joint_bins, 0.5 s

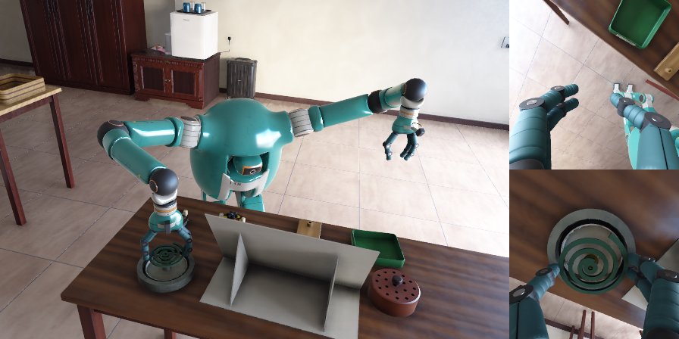R joints 125 83 -95 89 105 -85 -60, 557 -352 894, 0 -2 -100, -2 100 -2, 95, tips 0 -59 146, 12 54 147, -12 53 146. L joints 152 102 -95 90 -71 114 -69, 443 451 1080, 0 0 -100, 0 -100 0, 45, tips 0 32 145, 12 -30 147, -12 -30 147. Torso joints 362. Base. Camera 1423 -394 1633, -83 28 -47, 29 96 6

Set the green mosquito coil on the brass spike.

122 127 128 130 125 135 129 163 128 128 128 128 128 128 128 128 128 128 128 128 128 128 128 128 93 128 128 128 128 128 128 128 128 128 128 128 128 128
